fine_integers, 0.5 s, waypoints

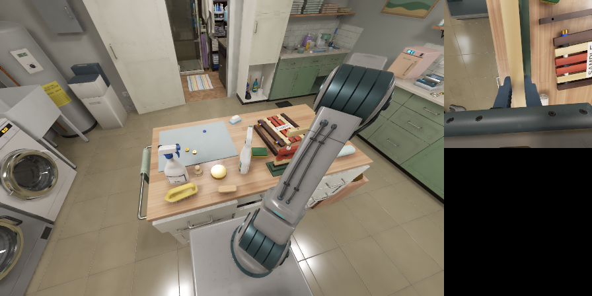R 402 -441 294, -2 0 -100, 100 2 -2, 19. Base. Head -14 48. Camera 0 131 725, 65 -16 -74, -24 -97 0
40179,-44115,29425,-21923,-22268,155,1864,0,0,0,-2452,8382

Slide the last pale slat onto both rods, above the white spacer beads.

40317,-43971,28325,-21993,-22331,695,906,-3,-3,-1,-2455,8381
